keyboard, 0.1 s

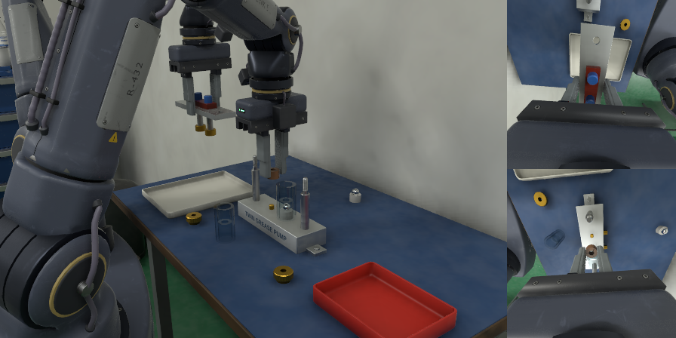R 25 257 746, 0 100 0, 84 0 54, 21. L -105 184 915, 0 100 0, -84 0 -54, 43. Base. Camera 367, -1 33 94, 100 3 0

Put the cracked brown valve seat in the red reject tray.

R> d8 r10 s17 x4 L> x18
